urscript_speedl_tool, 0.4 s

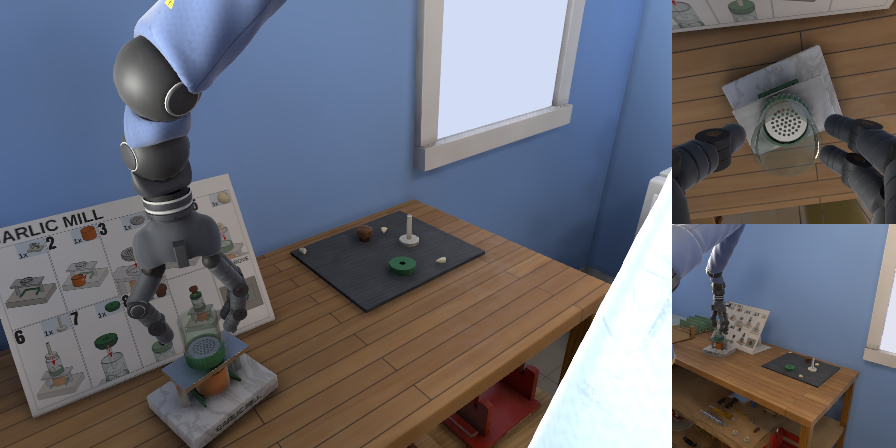R -225 426 546, 0 100 0, 92 0 39, 68, tips 0 -46 176, 15 45 179, -15 45 178. Base. Camera 583, -2 45 89, 100 5 0

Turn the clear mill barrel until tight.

speedl(in_tool([-0.001, 0.002, 0.001, 0.00, 0.00, -1.38]), a=5)
rq_move(164)
set_thumb([0.000, 0.017, 0.000])
set_index([0.000, -0.016, -0.001])
set_middle([0.000, -0.015, -0.001])
set_base([0.000, 0.000, 0.000])
